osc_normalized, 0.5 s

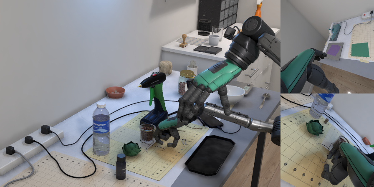R 390 -609 17, 1 -2 -100, 73 -68 2, 7, tips 17 32 106, 18 63 108, 7 43 74, -10 40 66, -21 39 60. L 492 -71 412, 0 0 -100, -100 0 0, 96, tips 15 12 123, 21 -106 124, 4 -106 125, -13 -107 122, -28 -104 102. Camera 896 776 831, -26 -89 -38, -96 26 3

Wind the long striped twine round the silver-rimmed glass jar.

[0.005, -0.009, -0.067, -0.011, -0.008, 0.014, 0.86, 0.000, 0.000, 0.000, 0.000, 0.000, 0.000, 0.000, 0.000, 0.000, 0.000, 0.000, 0.000, 0.000, 0.000, 0.000, 0.000, 0.000, 0.000, 0.000, 0.000, 0.000, -1.00, 0.000, 0.000, 0.000, 0.000, 0.000, 0.000, 0.000, 0.000, 0.000, 0.000, 0.000, 0.000, 0.000, 0.000, 0.000]
